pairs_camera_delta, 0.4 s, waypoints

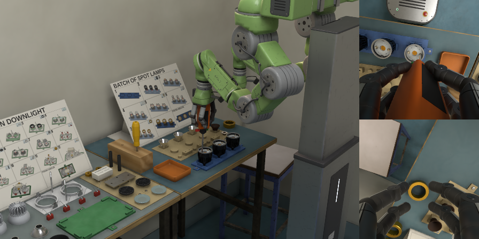R 271 -68 2401, 0 92 39, -21 38 -90, 28, tips 18 -22 147, 18 22 146, -18 22 146, -18 -22 146. L 91 15 2017, -2 91 42, -57 34 -75, 17, tips 21 15 144, 18 -19 145, -18 -16 145, -18 17 145. Base. Camera 995, 0 -92 -39

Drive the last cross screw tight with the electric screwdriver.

R: position x=+0 y=+0 z=+0 rotation rx=+0.1 ry=+0.0 rz=+0.0 grip=+1 thumb thumb_x=+0 thumb_y=+0 thumb_z=+0 index index_x=+0 index_y=+0 index_z=+0 middle middle_x=+0 middle_y=+0 middle_z=+0 ring ring_x=+0 ring_y=+0 ring_z=+0 | L: position x=-10 y=-22 z=-7 rotation rx=+0.0 ry=-0.9 rz=-0.5 grip=-15 thumb thumb_x=-3 thumb_y=-33 thumb_z=-20 index index_x=+2 index_y=+47 index_z=-33 middle middle_x=+0 middle_y=+44 middle_z=-32 ring ring_x=+0 ring_y=-46 ring_z=-33 | base forward=+0 left=+0 turn_left=+0.0
